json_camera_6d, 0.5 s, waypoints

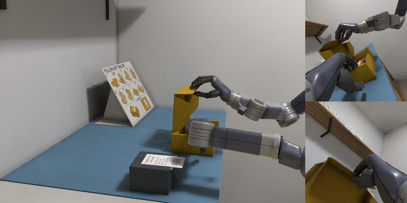R 157 -45 1240, -94 15 30, -21 -96 -17, 4, tips 14 37 124, 18 56 125, 4 56 126, -13 54 123, -28 52 109. L 172 138 1125, 7 65 76, -7 76 -65, 50, tips 15 -14 124, 21 -79 125, 4 -80 126, -13 -80 122, -27 -82 109. Base. Camera 1253, 1 -98 -21
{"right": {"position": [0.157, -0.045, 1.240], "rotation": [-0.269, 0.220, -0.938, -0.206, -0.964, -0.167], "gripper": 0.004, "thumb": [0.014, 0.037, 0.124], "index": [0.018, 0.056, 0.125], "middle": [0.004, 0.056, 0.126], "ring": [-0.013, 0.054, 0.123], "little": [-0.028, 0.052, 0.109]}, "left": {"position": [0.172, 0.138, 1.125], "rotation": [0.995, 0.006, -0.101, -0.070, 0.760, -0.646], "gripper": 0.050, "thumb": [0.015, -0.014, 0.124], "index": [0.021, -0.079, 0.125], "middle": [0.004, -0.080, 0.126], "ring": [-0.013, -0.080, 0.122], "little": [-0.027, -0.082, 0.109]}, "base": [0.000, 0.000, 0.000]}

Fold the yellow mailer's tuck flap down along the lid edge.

{"right": {"position": [0.156, -0.007, 1.249], "rotation": [-0.272, 0.203, -0.941, -0.445, -0.893, -0.065], "gripper": 0.089, "thumb": [0.015, -0.001, 0.124], "index": [0.023, 0.110, 0.120], "middle": [0.005, 0.107, 0.120], "ring": [-0.011, 0.102, 0.119], "little": [-0.030, 0.095, 0.107]}, "left": {"position": [0.173, 0.147, 1.127], "rotation": [0.994, -0.004, -0.107, -0.068, 0.745, -0.664], "gripper": 0.035, "thumb": [0.015, -0.014, 0.124], "index": [0.021, -0.075, 0.126], "middle": [0.004, -0.070, 0.124], "ring": [-0.013, -0.080, 0.122], "little": [-0.027, -0.082, 0.109]}, "base": [0.000, 0.000, 0.000]}
